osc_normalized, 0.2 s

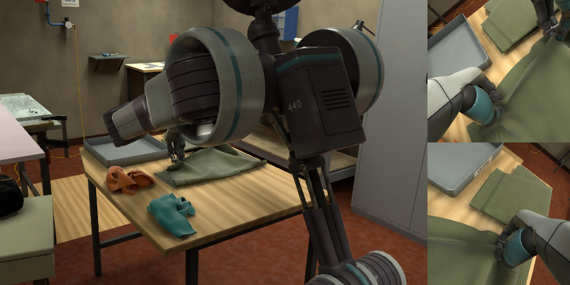R 887 -393 768, -45 0 -89, 89 0 -45, 0, tips 21 54 151, 28 71 155, 6 67 153. L 813 -169 761, -44 0 -90, -90 0 44, 0, tips 22 -53 150, 30 -70 154, 6 -67 152. Base. Camera -604 647 1372, 78 -54 -31, -56 -83 3

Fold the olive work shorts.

[0.024, 0.017, -0.011, 0.003, -0.027, 0.000, 1.00, 0.000, 0.000, 0.000, 0.000, 0.000, 0.000, 0.000, 0.000, 0.000, 0.055, 0.023, -0.005, 0.012, -0.024, -0.001, 1.00, 0.000, 0.000, 0.000, 0.000, 0.000, 0.000, 0.000, 0.000, 0.000, 0.000, 0.000, 0.000]
